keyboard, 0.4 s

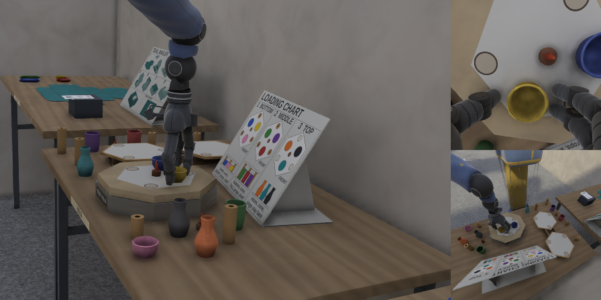R -98 416 1365, 0 100 0, 21 0 98, 68, tips 0 -46 176, 15 44 178, -15 44 178. Base. Camera 507, 2 25 97, 100 -7 0

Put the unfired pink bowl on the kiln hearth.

> d1 r15 z20
